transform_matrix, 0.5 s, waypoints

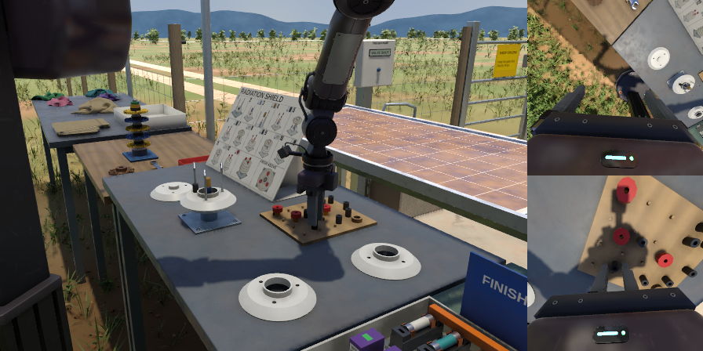R 378 -398 36, 0 0 -100, 98 -18 0, 24. L 462 316 444, 0 0 -100, 0 -100 0, 110. Base. Camera -511 -593 440, 89 32 -32, 34 -94 0
right matrix: 0.176 0.984 0.000 0.378 0.984 -0.176 0.003 -0.398 0.003 -0.001 -1.000 0.036; gripper: 0.024
left matrix: 1.000 0.000 -0.002 0.462 0.000 -1.000 0.000 0.316 -0.002 0.000 -1.000 0.444; gripper: 0.110
base: 0.000 0.000 0.000

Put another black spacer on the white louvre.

right matrix: 0.175 0.985 0.000 0.377 0.984 -0.175 0.004 -0.398 0.003 -0.001 -1.000 0.033; gripper: 0.000
left matrix: 1.000 0.000 -0.001 0.461 0.000 -1.000 -0.001 0.316 -0.001 0.001 -1.000 0.444
